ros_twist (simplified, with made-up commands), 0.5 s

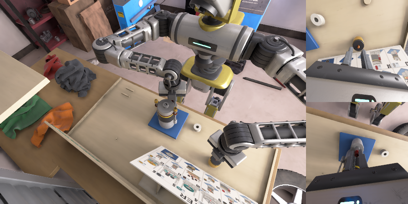R 283 -37 969, 0 0 -100, -48 88 0, 12. L 403 234 957, 0 0 -100, 40 92 0, 25. Base. Camera 628 167 1586, -40 -38 -83, -55 83 -11

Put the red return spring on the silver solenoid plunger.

right_twist: {linear: {x: 0.000, y: 0.000, z: -0.014}, angular: {x: 0.00, y: 0.00, z: 0.00}}
right_gripper: {position: 0.000}
left_twist: {linear: {x: 0.002, y: 0.012, z: -0.072}, angular: {x: 0.00, y: 0.00, z: 0.00}}
left_gripper: {position: 0.025}
cmd_vel: {linear: {x: 0.000, y: 0.000}, angular: {z: 0.000}}
